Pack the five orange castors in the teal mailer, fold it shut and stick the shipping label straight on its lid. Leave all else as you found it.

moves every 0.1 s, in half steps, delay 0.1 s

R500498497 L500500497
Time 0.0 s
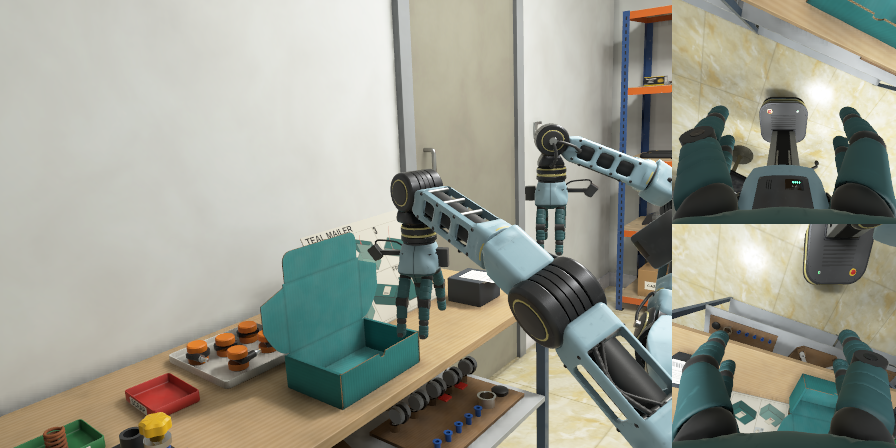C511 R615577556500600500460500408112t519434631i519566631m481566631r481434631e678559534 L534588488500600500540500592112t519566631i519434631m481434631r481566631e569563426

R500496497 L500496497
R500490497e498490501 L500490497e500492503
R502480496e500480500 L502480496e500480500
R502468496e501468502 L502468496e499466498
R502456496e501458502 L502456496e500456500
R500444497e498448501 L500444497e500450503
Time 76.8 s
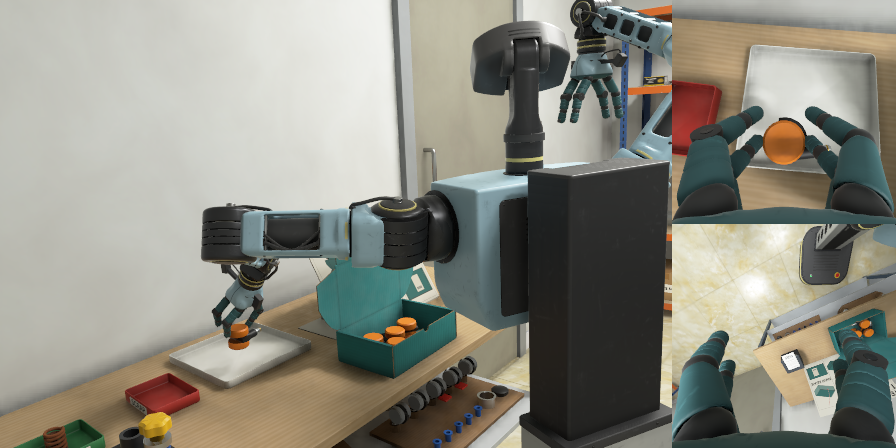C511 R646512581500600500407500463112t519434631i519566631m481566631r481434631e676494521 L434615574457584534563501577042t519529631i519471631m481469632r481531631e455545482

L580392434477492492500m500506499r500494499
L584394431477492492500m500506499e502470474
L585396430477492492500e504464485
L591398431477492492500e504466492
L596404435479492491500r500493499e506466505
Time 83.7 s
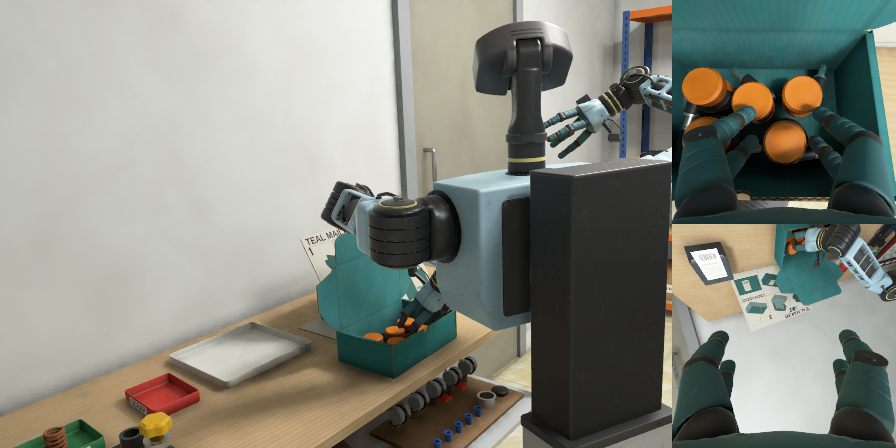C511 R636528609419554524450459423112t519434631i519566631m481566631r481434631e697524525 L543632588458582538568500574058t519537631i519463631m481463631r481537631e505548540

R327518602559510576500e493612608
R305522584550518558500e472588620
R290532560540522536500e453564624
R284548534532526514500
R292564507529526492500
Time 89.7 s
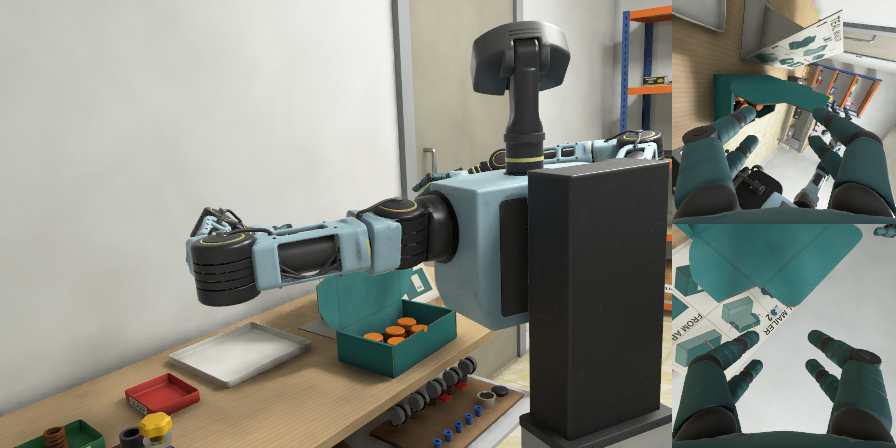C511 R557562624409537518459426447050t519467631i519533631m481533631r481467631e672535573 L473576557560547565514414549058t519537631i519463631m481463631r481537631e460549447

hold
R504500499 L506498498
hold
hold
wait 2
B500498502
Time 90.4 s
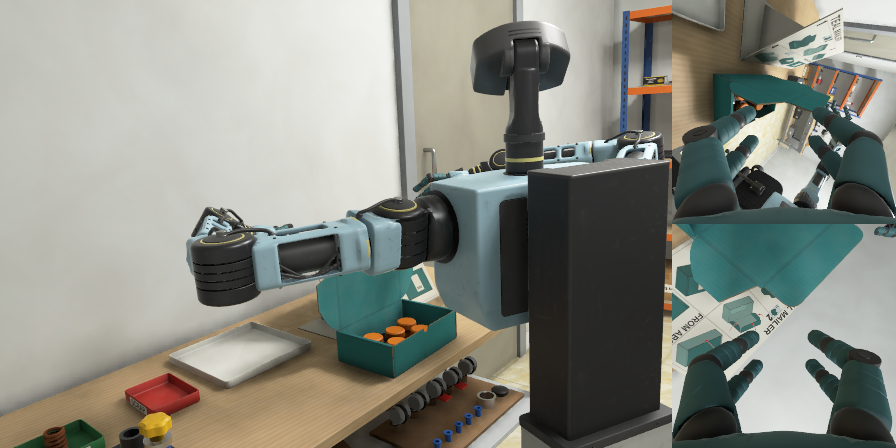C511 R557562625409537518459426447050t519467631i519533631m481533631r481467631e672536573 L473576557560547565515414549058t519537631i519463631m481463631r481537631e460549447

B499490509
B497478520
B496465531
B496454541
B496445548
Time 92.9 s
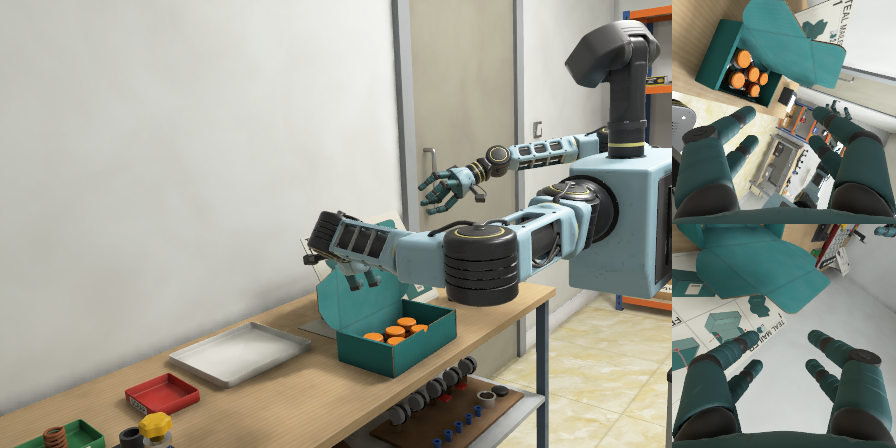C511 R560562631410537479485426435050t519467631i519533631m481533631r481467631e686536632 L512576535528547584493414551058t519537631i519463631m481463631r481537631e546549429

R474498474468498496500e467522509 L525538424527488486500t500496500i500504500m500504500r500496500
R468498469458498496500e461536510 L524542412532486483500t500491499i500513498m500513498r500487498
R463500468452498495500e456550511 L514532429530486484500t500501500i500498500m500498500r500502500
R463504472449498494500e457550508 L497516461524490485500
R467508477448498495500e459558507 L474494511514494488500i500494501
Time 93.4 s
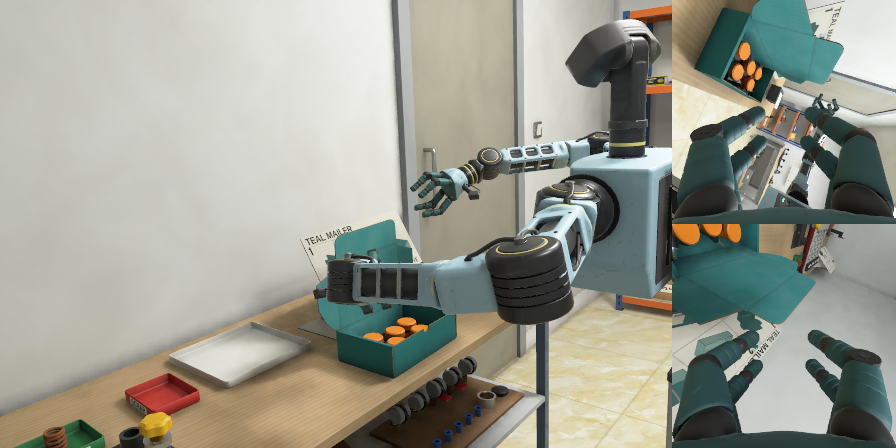C511 R554562625411534469482413455050t519467631i519533631m481533631r481467631e680540634 L516582521524529593481408534042t519530631i519472630m481471630r481528631e558552420

R472512481448498495500 L455478551508500490500
R476514487449498497500e470568499 L442468588503506493500
R481518491449498497500e470574496 L435466609503512493500
R489524498449498497500e475580493 L430474623506516488500
R493530505448498495500e482580488 L423484627510518483500
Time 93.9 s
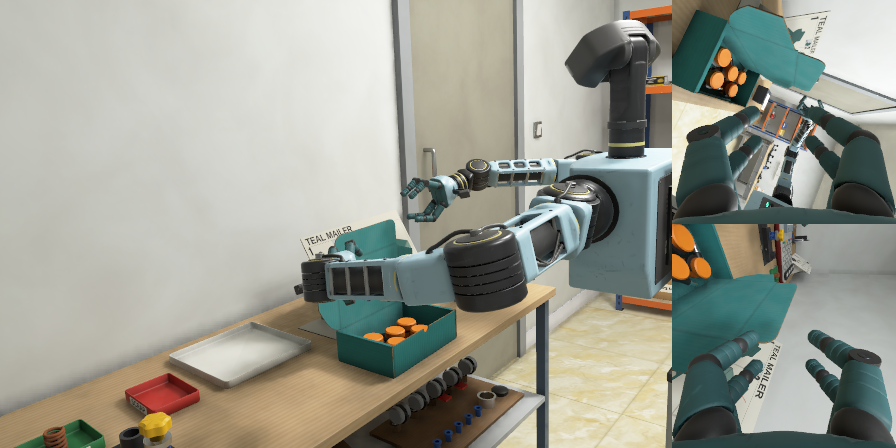C511 R549564622413525458480403484050t519467631i519533631m481533631r481467631e673552634 L507579531527523594475408530049t519533631i519467631m481467631r481533631e547551428

R500536514447500498500e484582484 L419500625515518477500
R509542523447500498500e489582481 L419510618519516472500
R519550533448500500500e493584476 L433516599521512471500
R524554542450500499500e493582473 L448514576519508475500
R529552541458500500500e493572473 L472510547
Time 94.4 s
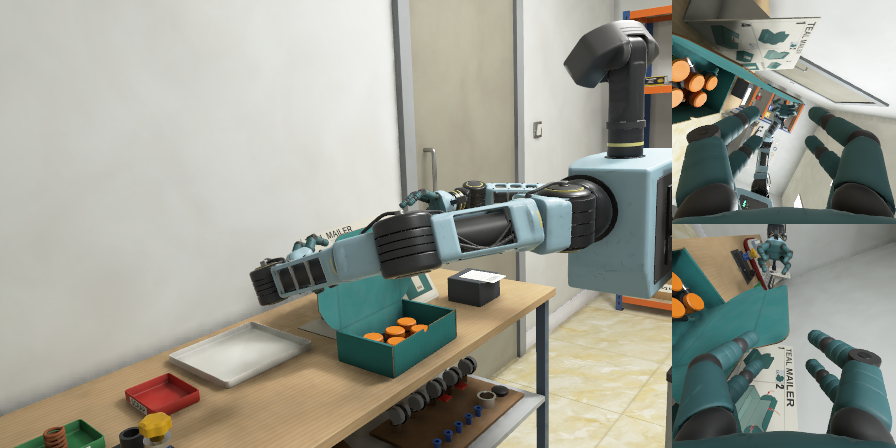C511 R549572626414509451477406523050t519467631i519533631m481533631r481467631e670567631 L489579556543506590462410524050t519533631i519467631m481467631r481533631e526549461

R529544538466500500500e493558476
R522530524e493538483
L503498500502498499500
R505506504 L502498499
hold
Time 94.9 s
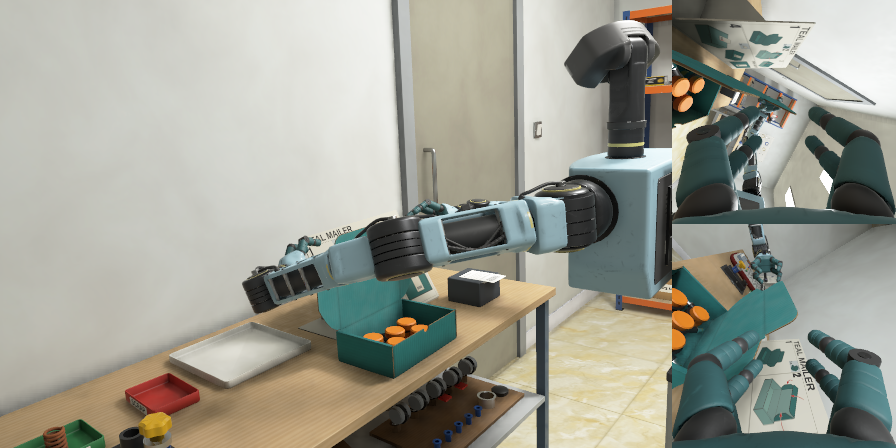C511 R553579632414500450476412540050t519467631i519533631m481533631r481467631e670578627 L487579561543500590458411520050t519533631i519467631m481467631r481533631e524553472

hold
R502498499
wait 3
R502498499
hold
hold
R485498479500494500500e473510492 L522498517500506500500
R466498458501488502500e447520484 L541498537501512502500
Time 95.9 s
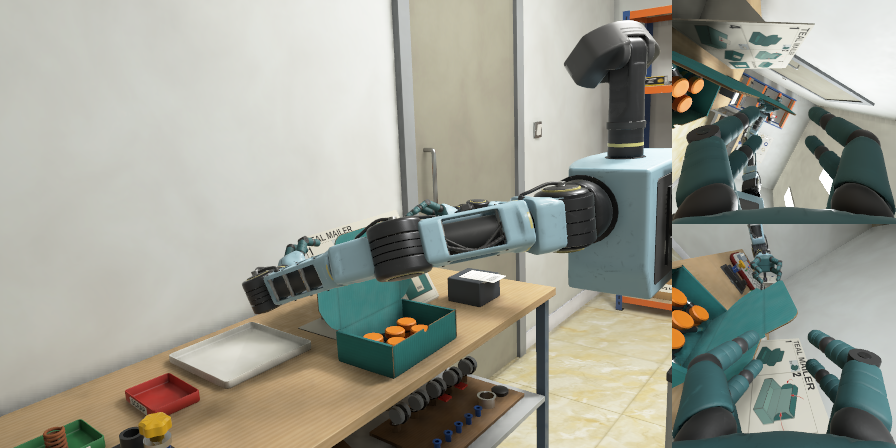C511 R552579632414500450476412540050t519467631i519533631m481533631r481467631e670578627 L486580561543500590458412520050t519533631i519467631m481467631r481533631e524554472

R443500437501480502500e421522475 L561500562502520503500
R432500428502476503500 L572500574502522503500
R435500428505478504500 L572500571503522505500
R447500435509482506500 L564500560506518508500
R470502450515490511500 L550502536509512516500
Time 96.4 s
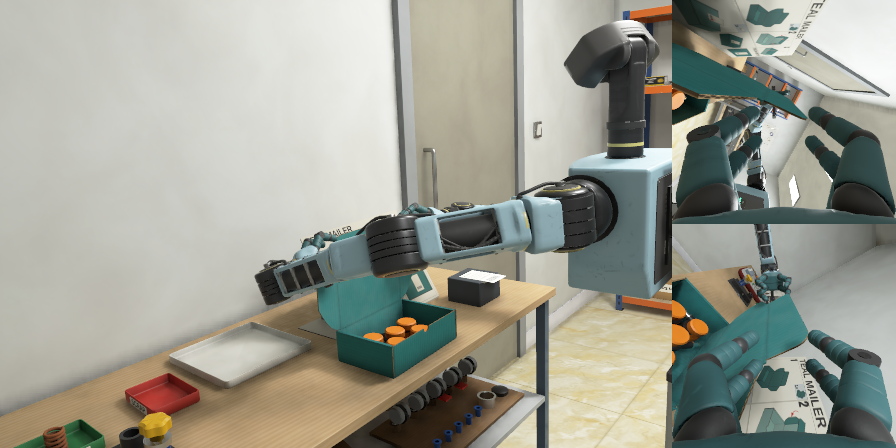C511 R543580622420500441473411537050t519467631i519533631m481533631r481467631e656581623 L495580570552500585461411523050t519533631i519467631m481467631r481533631e524554479

R489504464522496517500 L538504515515504524500
R504506475528500522500 L527506500518500529500e500494490
R512506482530502525500 L523506491523498533500e498498484
R514508485533504526500 L519508489523496533500
R515508487533504526500 L518508487524496534500
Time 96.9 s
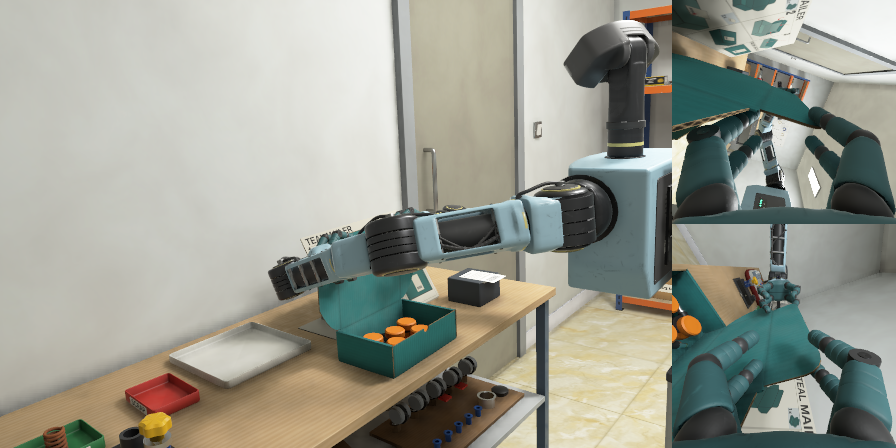C511 R538581613423500436482404521050t519467631i519533631m481533631r481467631e653583620 L504581576557500582477404516050t519533631i519467631m481467631r481533631e524554479

R515508487533504526500 L518508487523496535500
R516508484533504526500 L518510487523496535500t500500501
R515510487532506524500e521516495 L518510487523494535500
R515510487532506524500e521514495 L516510488521494534500
R515512490533508526500e521514495 L516510488521494534500t500499500
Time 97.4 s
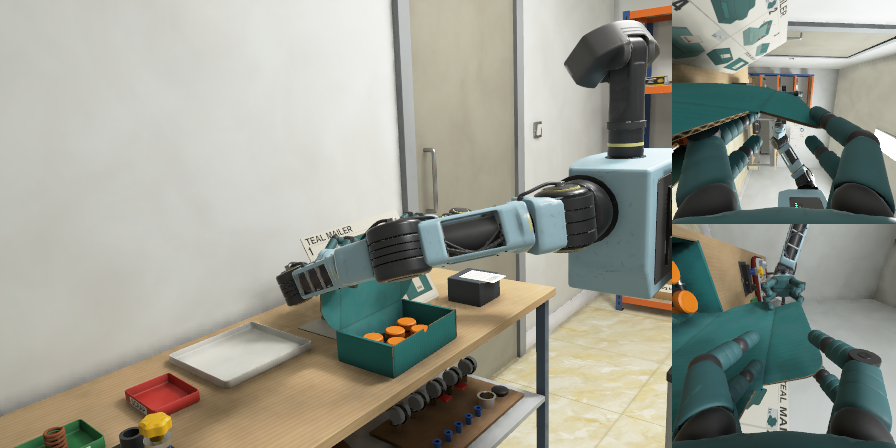C511 R541583610421500439500400499050t519467631i519533631m481533631r481467631e657587619 L507583573554500584501400499050t519534631i519467631m481467631r481533631e524554473

R515514490533508526500 L515512490520494535500
R514514492534508525500 L515514490521492537500
R514514492533508523500m500499500 L513514491521492537500t499499500
R513516494535510522500r500498500 L510516490521490537500i500499500
R511516495535510522500 L509516491519490538500t499498500
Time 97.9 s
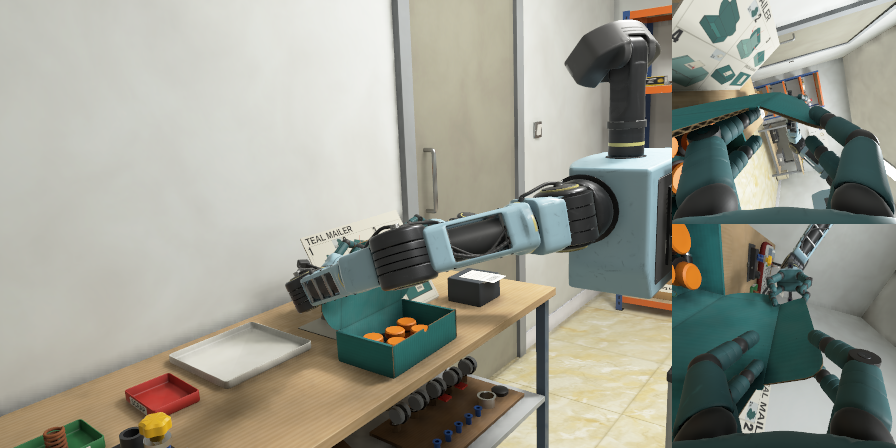C511 R543585608418500443516404477050t519467631i519533631m481534631r481468631e662591618 L510585571550500587525404485050t519534631i519468631m481467631r481533631e525556467

R512518496536510523500r500497500 L509518491518490536500
R510518498535510522500 L507518493518490536500
R509522499535512522500 L505522494518488536500i500497500
R507524503534512520500r500496500 L502524496517488537500
R505528504534510520500m500498500 L500530497515490536500
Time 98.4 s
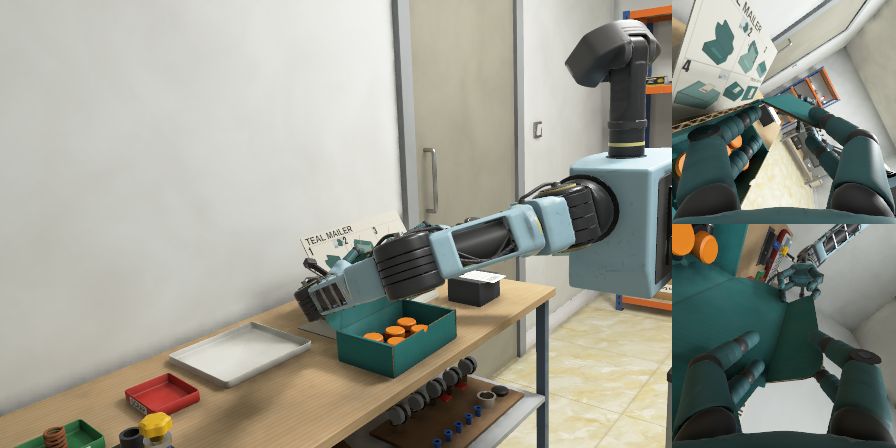C511 R545589607414500449528416453050t519467631i519533631m481534631r481469631e666595615 L511589569544500590549416476049t518533631i519468631m481467631r481533631e527558463

R502534506532508517500r500495500 L497534500513492532500i500496500
R497540507r500494501e497514485 L493540505509494523500e498514514
R493544507508504504500e491512487 L493546507504496509500t500498499
R490544507492502496500m500497500 L492544510497498492500
R490540507478502489500 L494540512489498478500t500497499i500500501
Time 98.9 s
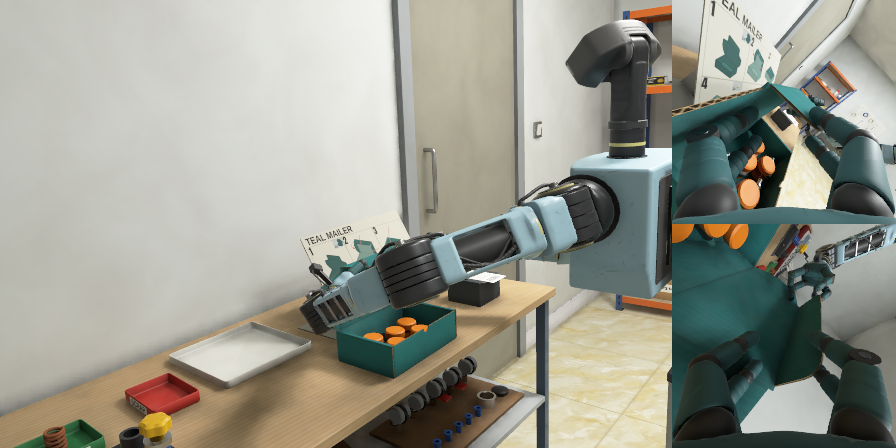C511 R545596608412500453533429437050t519467631i519533631m481534631r481467631e667598611 L510596569539500592565429472052t518534631i519466631m481467631r481533631e527561463

R491532504470500485500 L495534511485500469500i500501500
R492528503465500481500m500496500 L499528508485500464500i500502500
R492522503465500481500r500501500 L500522510483500463500
R492520503465500481500r500503499 L499520508483500463500t500496500
R493516500468500483500m500495499 L499516508486500466500
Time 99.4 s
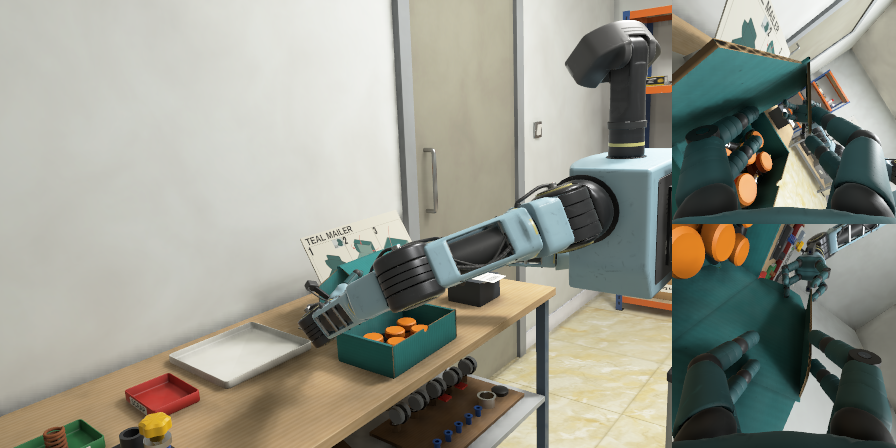C511 R543603610411500454525416452050t519467631i519533631m481535631r481464632e664599610 L508603572539500592550416479051t518534631i519466631m481467631r481533631e527564468

R493514500470500485500 L500516507485500469500
R496512501474500487500r500501500 L500512507488500472500
R498510504479500488500m500495500 L498510504489500478500
R512502514494500495500m500495500e507492510 L490502490497498492500
R528492526510500503500m500494500e520492515 L480494475503498508500
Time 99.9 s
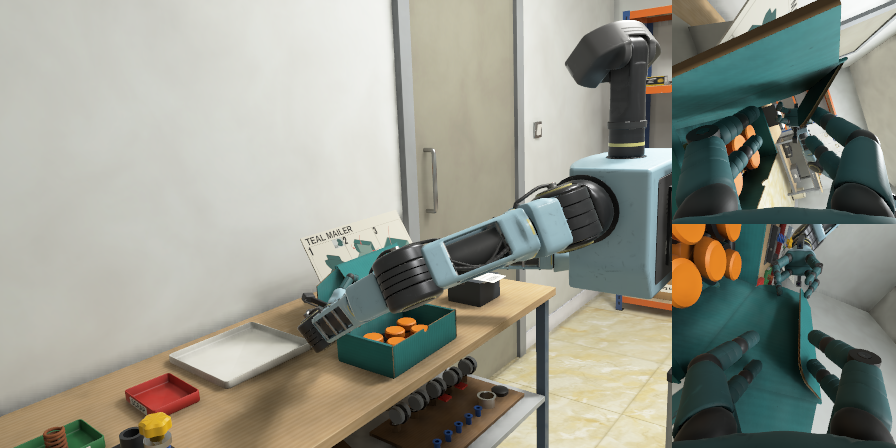C511 R542605610411499454516406471050t519467631i519533631m481534631r481467631e662599609 L508606573539500592531406487050t518533631i519467631m481467631r481533631e527565471

R550482543526500513500e537490518 L470486458508498521500
R567476553537498518500t500506500i500495500m500498500r500506500e545488519 L465480447510500527500t500498500i500506500m500506500r500495500
R584472563543494516500t500510500m500501500r500510500e556480527 L462476443506496523500t501500500i500510500m500510500
R595470565546488509500t500505500i500495500r500505500e557468533 L466474445498492511500t500501500i500505500m500505500r500495500
R595470562547484504500t500505500i500495500r500505500e555460540 L474472452488488494500i500505500m500504500r500495500
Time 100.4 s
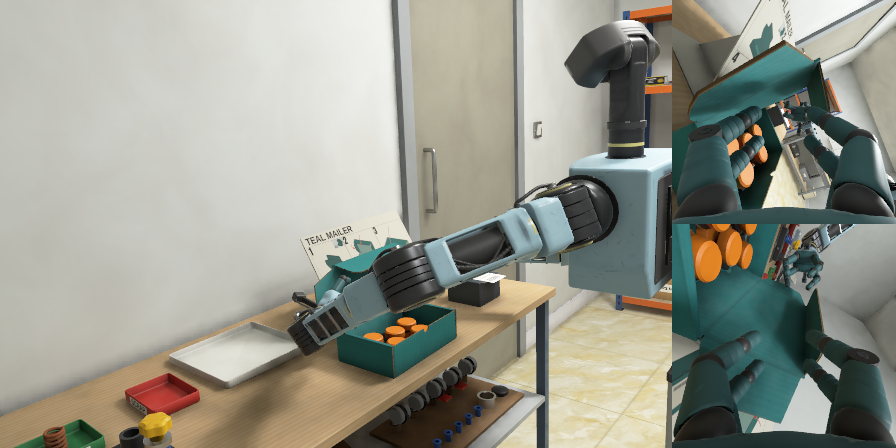C511 R549603617412501453521411459045t519470631i519531631m481530631r481469631e670597613 L503604566538501592539409484046t518531631i519469631m481469631r481531631e527564467

R589472557546482499500i500495500r500504500e546454538 L481474459479484481500i500504500m500503500r500495500
R568476548547482497500i500496499m500495499r500504499 L486476466475482471500t500499500i500502500m500501500r500499500
R545478539547482497500t500510498i500485496m500481496r500516496 L489476471474480467500t500491499i500511497m500511498r500490498
R522482531549482497500t500501500i500498500m500495500r500501500 L490478473473480465500t500495500i500501500m500502500r500498500
R508484526549482497500m500496501 L490478475473480465500t500495500
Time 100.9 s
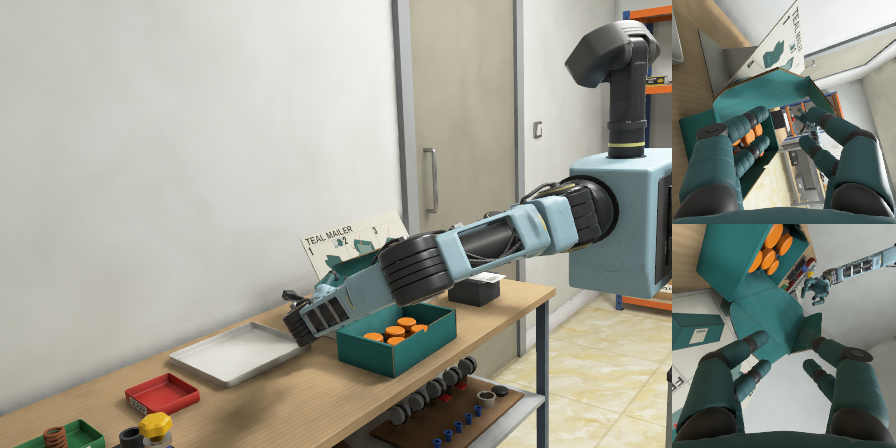C511 R567598629417517446529431433028t519478631i519522630m481527630r481479630e679589620 L497599557528509595531405500037t519530631i519477631m481476631r481524631e529557456

R498486521550482499500 L490478475470480465500t500496501m500497501
R491484519550484499500 L491478477472480464500t500492498i500512496m500512496r500488496
R487486516550484499500 L493478476473480465500t500497500i500499500m500499500r500501500
R483486514550484499500 L491478477473482465500
R480486514550484499500 L491480480473482465500t500502501r500506502
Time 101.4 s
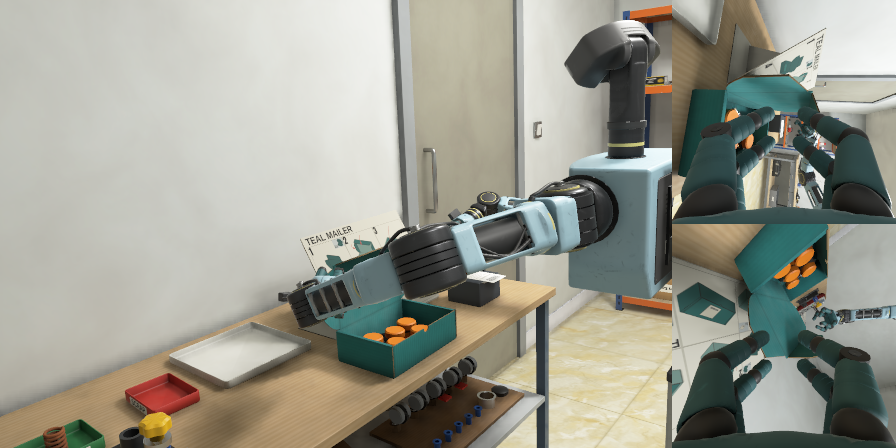C511 R566596634424537446537457418029t519478631i519522631m481523631r481478631e674582625 L495595553518522596505403522021t519521630i519483629m481483629r481517629e532552448

R478488513549486500500 L490482483470482465500
R476488512549486500500 L488482486470480465500
R474488508549486500500e476482505 L488482489470480465500e500478497
R473488510552484500500e466468511 L487484492473480465500
R471488508552484500500 L486486498473480465500
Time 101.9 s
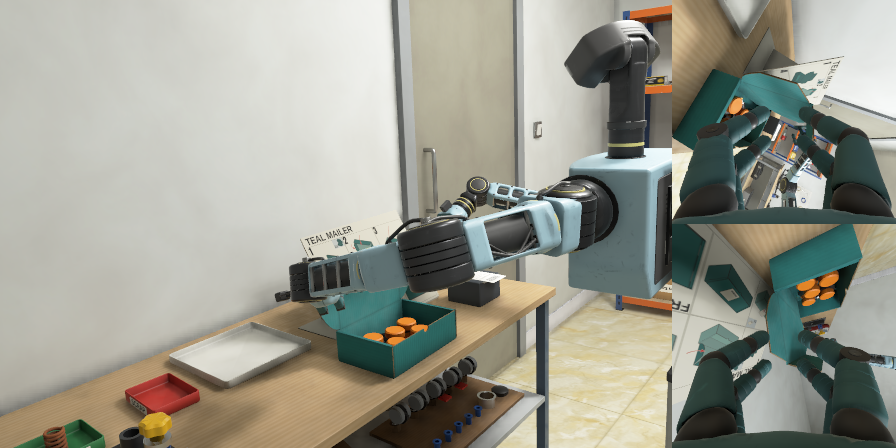C511 R562594637429553453545483412029t519477631i519522631m481523631r481478631e668577627 L492592549514536592481410538029t519523631i519477631m481477630r481523631e534549444

R470488509549484500500 L486490500472480464500
R471490508547486501500 L483490504472480464500
R476492507542488500500 L483492507472480464500
R482492505533492501500 L483492510472480464500
R490494502520496501500 L483496514473478465500
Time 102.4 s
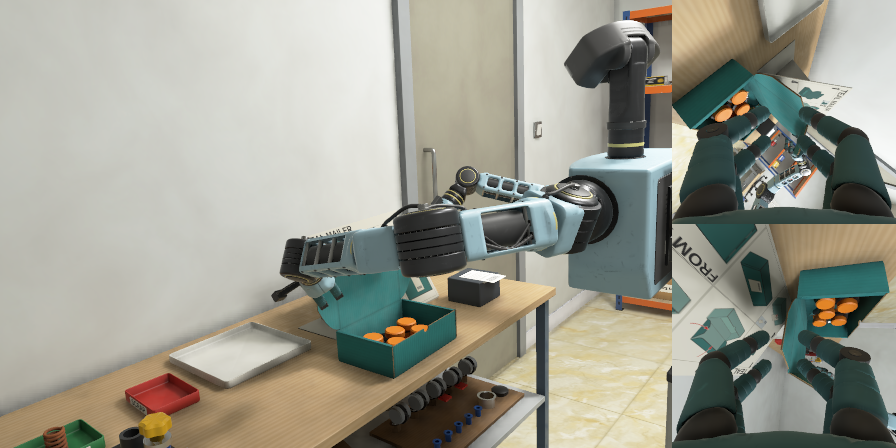C511 R555592639434568468556515418029t519477631i519522631m481523631r481478631e662572629 L488590549512551585451429550029t519523631i519477631m481477630r481523631e532544447

R496496501510498500500 L481498518473478465500
L482500523471480466500
L480500527473480465500
L479502529473480465500e476492573
L477504531474480467500e479492578
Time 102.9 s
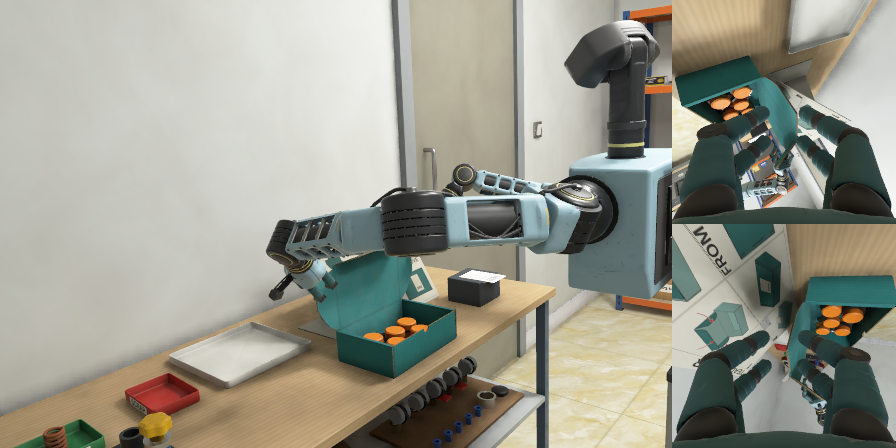C511 R554592639435571473557523421029t519477631i519522631m481523631r481478631e660571629 L484591553515563576429454553029t519523631i519477631m481477630r481523631e528540457

L481506528478482472500e481498574
L486504525482486478500
hold
hold
L503498500499498498500
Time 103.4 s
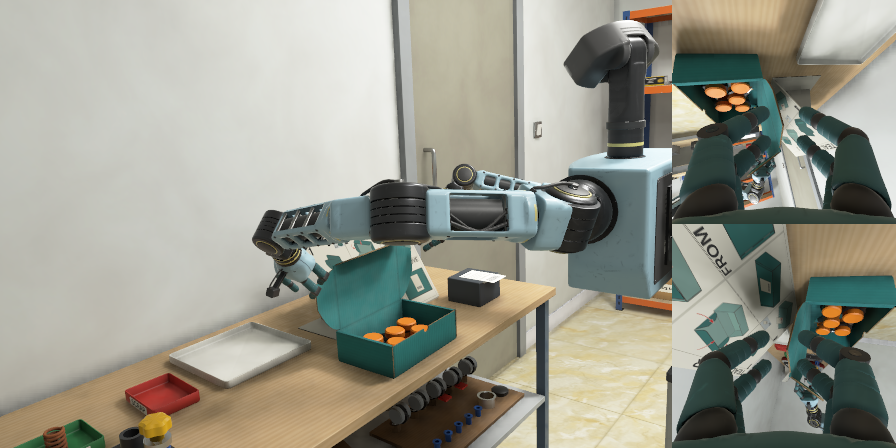C511 R554592640435571473557523421029t519477631i519522631m481523631r481478631e660570629 L480592558520570568416476549029t519523631i519477631m481477630r481523631e525539469

hold
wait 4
R504500499
hold
hold
R489520491498500497500t500504500i500495500m500494499r500504500 L509518516498502497500t500495500i500504500m500504501r500495500
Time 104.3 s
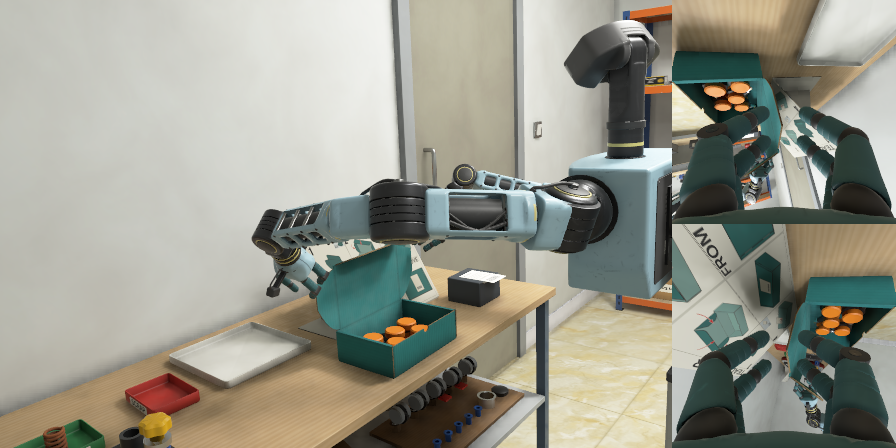C511 R554592640435571473557523421029t519477631i519522631m481523631r481478631e660571629 L480592558520571568416477549029t519523631i519477631m481477630r481523631e525538470

R475540481497498495500 L517538532495502496500
R463558468497498495500t500504500m500495500r500504500 L531558547495502496500i500504500r500495500
R460566460t500501500m500497500 L539566548t500499500i500501500m500502500r500498500
R466560458t500506498i500490497m500490497r500510497 L542562542t500495498i500508498m500508497r500492497
R475550461t500502500i500496499m500496499r500504499 L536550531t500498500i500502500m500502500r500499500
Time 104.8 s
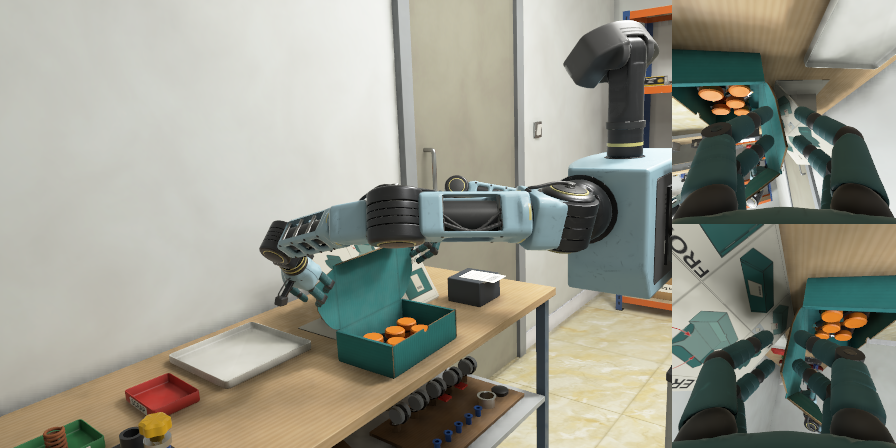C511 R548601635437572471559520421020t519482631i519518631m481517631r481482631e655573627 L484601565523572566416480550021t519518631i519481631m481481631r481518631e524541475

R485530476t500507498i500489496m500489496r500511496 L525530519t500496499i500506498m500507498r500493498
Rt500500501i500499500m500500501r500501500 Lt500502501i500498501m500498501r500502501
Rt500498501i500505502m500505502r500496502 Lt500501501i500499501m500499501
Rt500501502i500501503m500500503r500499503 Lt500497501i500502501m500503501r500498501
Rt500503501
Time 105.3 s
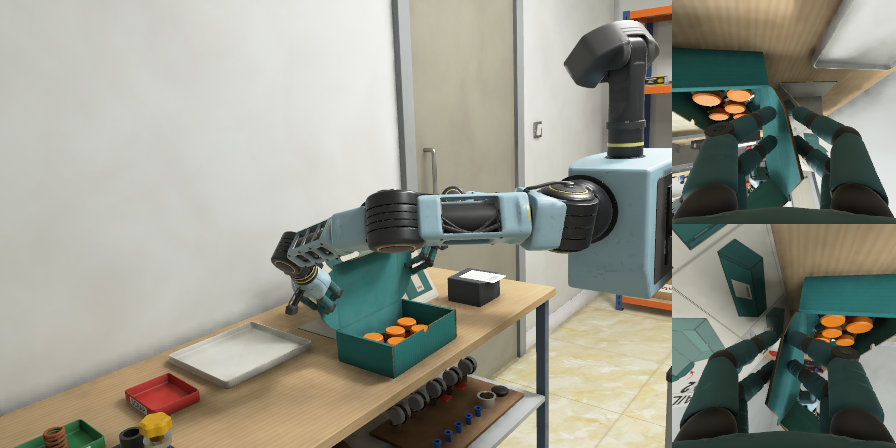C511 R545607631437572471559520421012t519485631i519513630m481512630r481487630e653576625 L488607568523572566416480550016t519516631i519484631m481484631r481515631e524543477

Rt500505500r500503500 Lt500495500i500504500m500505500
Rt500506500i500495500m500494500r500505500 Lt500495500i500504500m500505500r500495500
Rt500506500i500495500m500494500r500505500 Lt500495500i500504500m500505500
Rt500505500i500494500m500499499 Lt500495500i500504500m500505500r500495500
Rt500503498i500496498m500494497r500504498 Lt500495500i500504500m500503500r500495500
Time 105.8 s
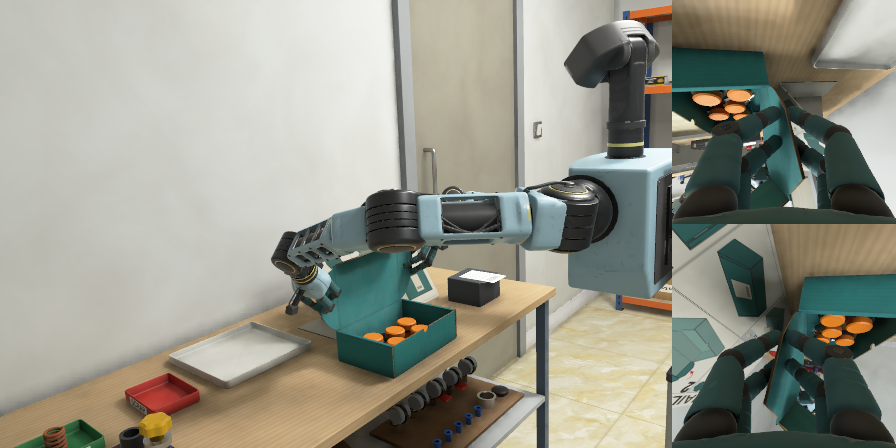C511 R545607631437572471559520421001t519492632i519509632m481508632r481491631e653576625 L488607568522572566416480550003t519509631i519490631m481491631r481510631e524543477

Rt500508495i500487493m500485492r500512493 Lt500500499i500504500m500500499r500501500
Rt500514492i500479487m500477487r500520488 Lt500496498i500505498m500507497r500494498
Rt500515492i500477486m500475486r500523487 Lt500490495i500514493m500517492r500485493
Rm500477487r500522488 Lt500484492i500521488m500524487r500477487
Ri500479488 Lt500484491i500522487m500524486r500477486
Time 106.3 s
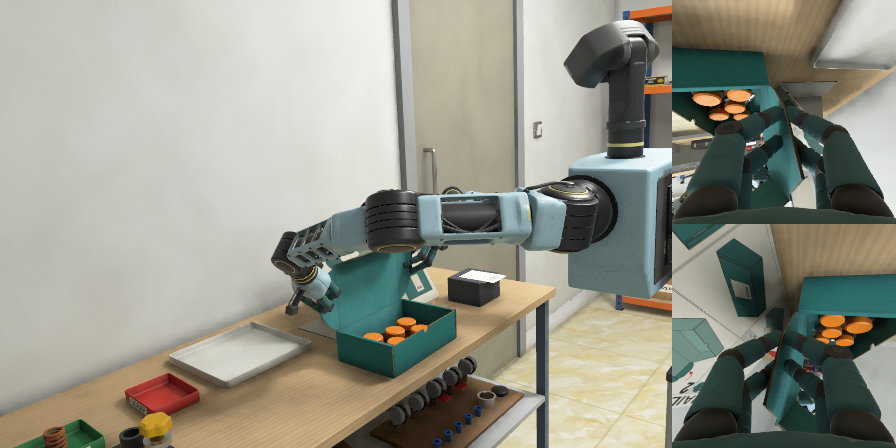C511 R545607631437572471559520421000t519493630i519507630m481506631r481492630e653576625 L488607568523572566416480550000t519507631i519492631m481493631r481508631e524543477

Lt500485492m500523487
Li500521488e498514501
Lr500478487e499536496
Re499500498 Le500550490
Le501564487
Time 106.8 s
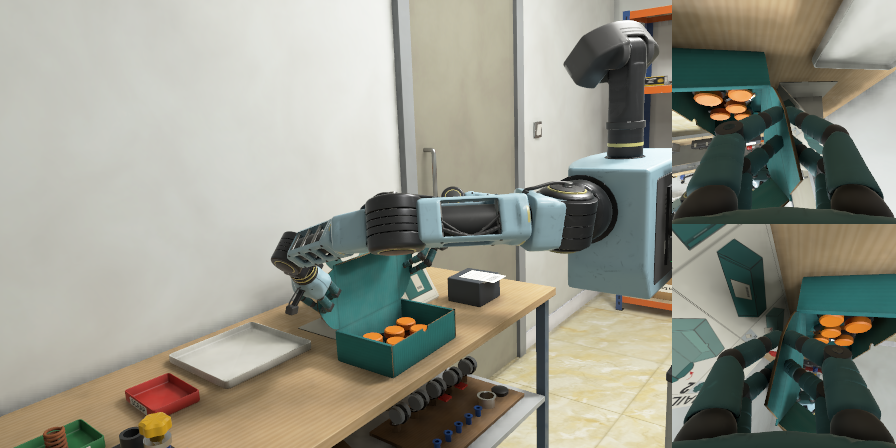C511 R545607631437572471559520421000t519493630i519507630m481506631r481492630e653576625 L488607569523572566416480551000t519506630i519492630m481493631r481507631e524544476

Le502570489
Le504562495
Le506560501
Le508562504
Le512564506
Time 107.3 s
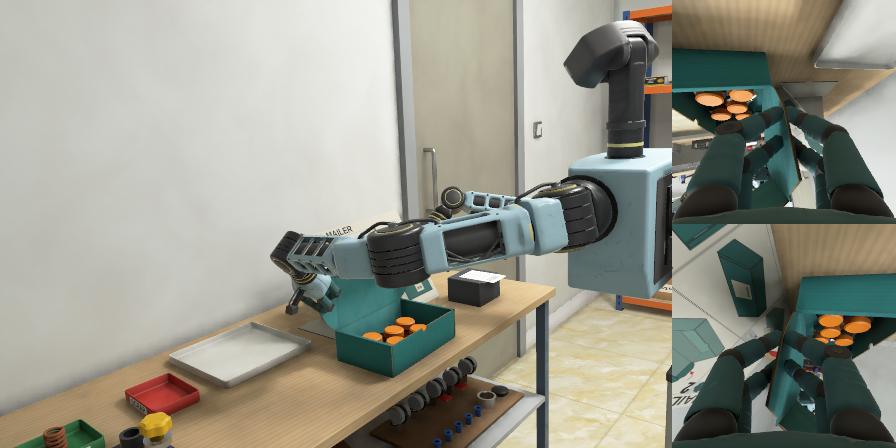C511 R545607631437572471559520421000t519493630i519507630m481506631r481492630e653576625 L488607569523572565416481551000t519506630i519493630m481493631r481507631e524556474

L502496499e514564512
Le515564518
Le517564525
Le521566529
Le524566537
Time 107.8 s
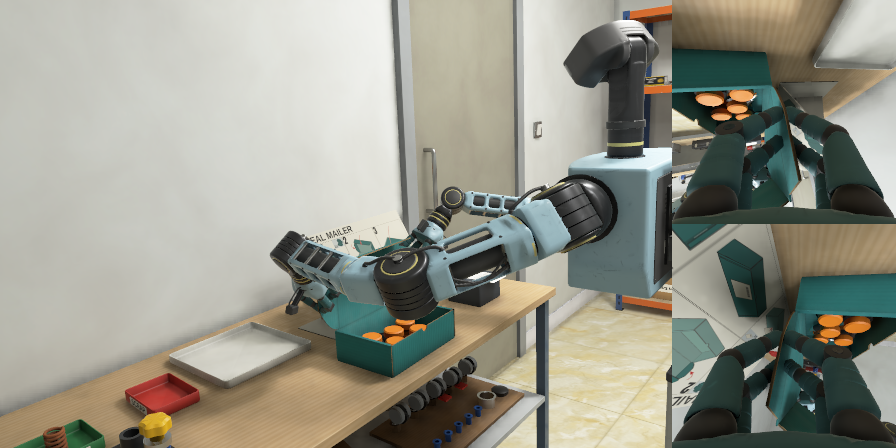C511 R545607631437572471559520421000t519493630i519507630m481506631r481492630e653576625 L488607569523572565416481551000t519506630i519492630m481493631r481507631e527569475

Le527564545
Le530560552
Le531554559
R503498498500502500500 L500498497500498500500e533548560
R507498495499508498500 L504498495499492498500e529540541
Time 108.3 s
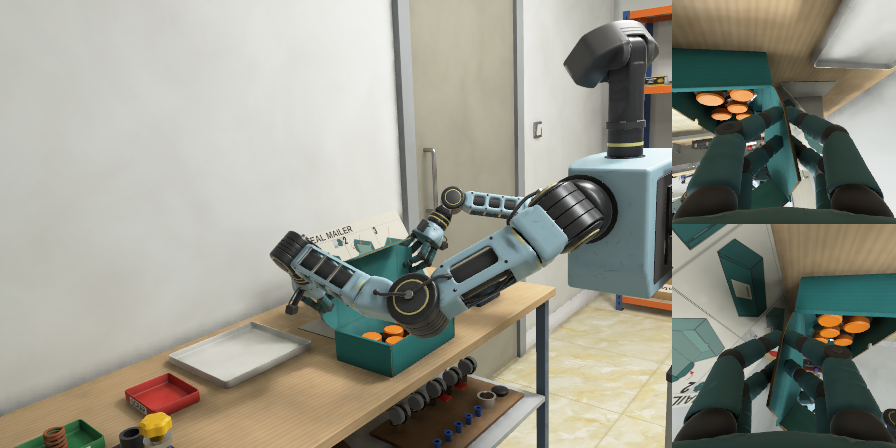C511 R545607631437572471559520421000t519493630i519507630m481506631r481492630e653576625 L488607569523572566416480551000t519506630i519493630m481493631r481507631e533582483

R509498491497516495500 L510498493497482495500
R512496486494526495500m500478488r500523487 L515496490494474492500
R513496484493532493500 L516496488493468490500
R515496482490536492500 L519496489493466490500
R513496481490536492500 L520496491493464490500
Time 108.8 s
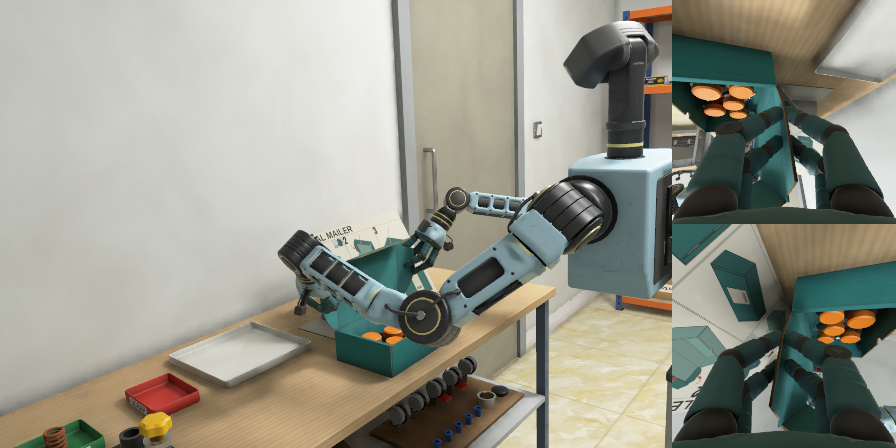C511 R546607629435573478547515413000t519493630i519507630m481506631r481493630e656577625 L490607567517573566409486539000t519506630i519493630m481493631r481507631e538589486

R512496482488536494500e513496505 L521496492495464489500
R511496480488536494500 L521496492494464487500
R511496480488536494500 L523496494495464486500
R509496479487536495500 L521496495497464485500
R507498478488536496500 L522498497498464487500e521524495
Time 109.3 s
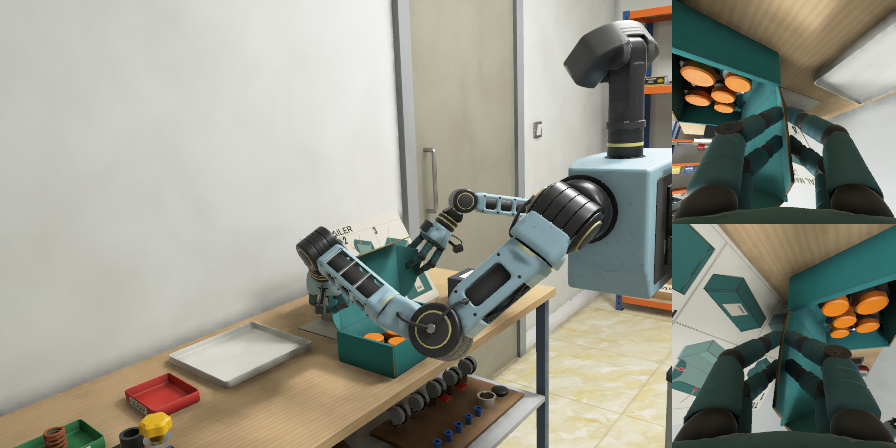C511 R548606626435575488525506403000t519493630i519507630m481507631r481493630e660577626 L493606566506575566401494515000t519506630i519493630m481493631r481507630e541593481

R507498478486538498500 L523498498500464486500e523524498
R504498478486538498500 L523498498501464487500
R504498478486538500500i500479488m500476486r500521488 L524498500501464487500
R501498477486536500500 L523498501502464486500
R499498478487536502500 L524498503504464488500
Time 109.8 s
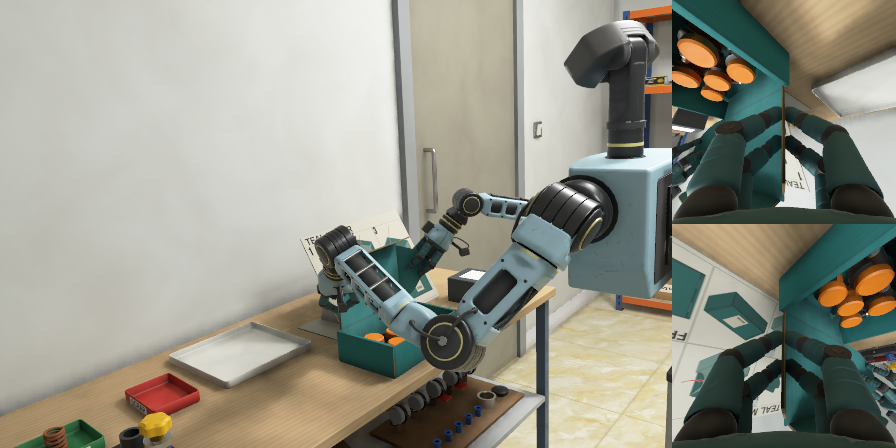C511 R549606622434575498499497400000t519493630i519507630m481507631r481494630e661578626 L497606566496575566401503490000t519506630i519493630m481493631r481506630e546598479

R499500478485536503500 L522498504505464487500
R499500478486536505500 L522498504506464488500
R497500478487536506500 L523500505508464487500t500487494i500522487m500524486
R497500478489536508500 L522500507509464489500
R497502478491536511500 L523500505513464491500
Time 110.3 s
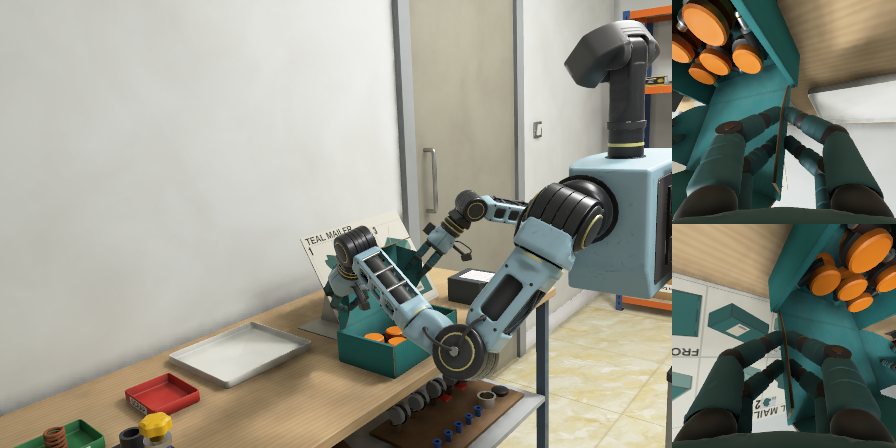C511 R548606618433574508474488404000t519494630i519507630m481507631r481494630e660581624 L500606566485574566407512465000t519506630i519492630m481493631r481506630e551602479

R497502478492536513500 L525502507514466492500
R497504478494536516500t500512495i500478487r500519489 L525504507517466496500
R498506477495536518500 L525506507519466499500
R501508477498532521500 L525508504521468502500
R504512478503528525500 L526510502525472507500
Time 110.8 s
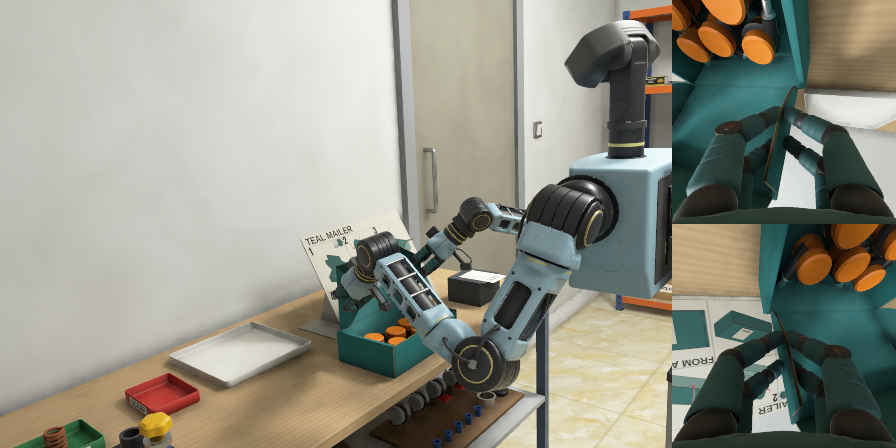C511 R547607614430568522453480414000t519494630i519507631m481507632r481494629e658586620 L504607568472568567419520445000t519505630i519492631m481492632r481505630e559608478

R508516477511520526500 L525514494526482513500
R512520479518512529500 L524518488527490520500
R516522481524506530500 L524522485527498525500t500488494i500523486m500525485r500481489e583520451
R519524482525500532500 L521524485527500528500e589516457
R520526483526498530500 L520526483528502529500e584510456
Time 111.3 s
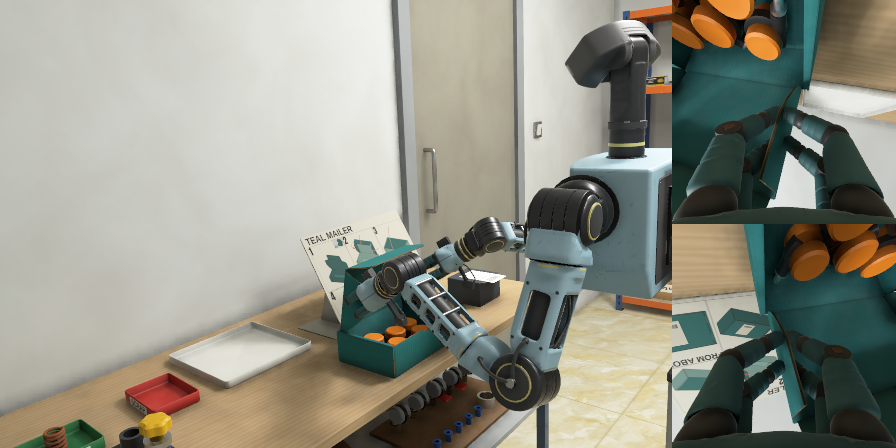C511 R549610611424554535447478418000t519494630i519507631m481508632r481495629e662594615 L508609567459554573423522440000t518505630i519492631m481492632r481505630e573613472

R520528486528498529500i500477486m500474484r500518490 L518528485526502530500e571504452
R518528487528498529500 L517528486526502530500e552496446
R516530488528498529500 L515530487526502530500e537490445
R515530487528496529500 L514530488526502530500e526488447
R514530488528496526500 L512530486525502532500e514486451
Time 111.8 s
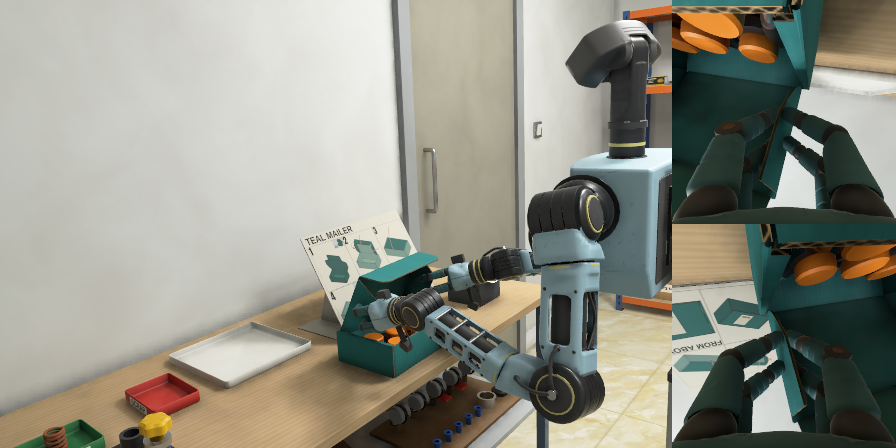C511 R552615608414528543452484414000t519494630i519507631m481508632r481495629e671600610 L511615564451528582418516445000t518505629i519492631m481492632r481505629e587614462

R513528491524498524500 L512528489522502528500e498484455
R510524490521498519500m500473483 L509524489519502523500t500489496m500526484r500481490
R507516493515498514500
L504508495i500524485
L503502498502500503500
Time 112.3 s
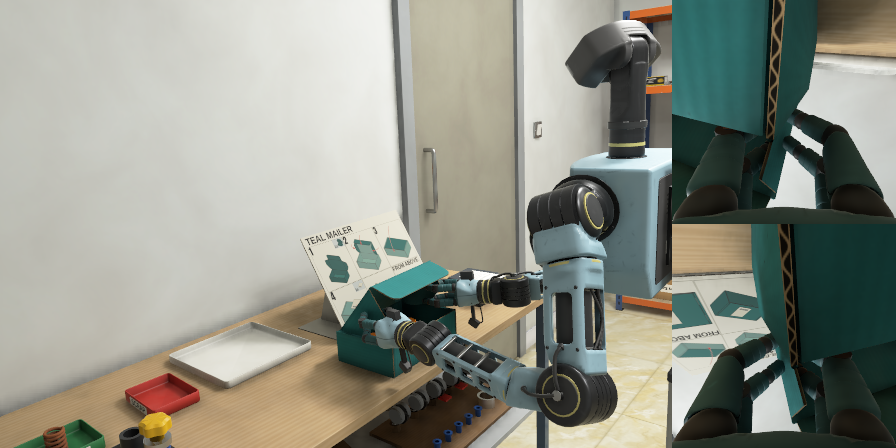C511 R554619607411510544455491411000t519494630i519507631m481508632r481495629e676604604 L513619562448510585415509448000t518505630i519492631m481492632r481505630e587611453

L502500499
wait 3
Rt500511495r500517491
L500498500
hold
hold
Rm500472482 Lt500492496i500519489m500521488r500486493
Lt500497499i500507497m500507497r500495498
Lt500501500i500499500m500499500r500501500
Lt500503500i500497500m500497500r500503500
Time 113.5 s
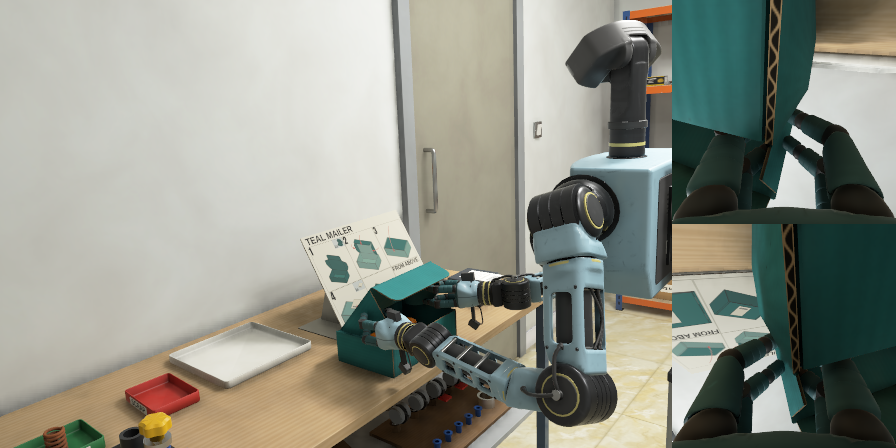C511 R554620606411509544455491411000t519494630i519507631m481507632r481494629e676605604 L513619562448509585415509447000t518505630i519491631m481491632r481505630e586610453

Lt500505500i500496499m500496499r500505500
Lt500507501i500495500m500495499r500507501
L502498499t500507501i500497500m500497499r500507501
Lt500506501r500504501
hold
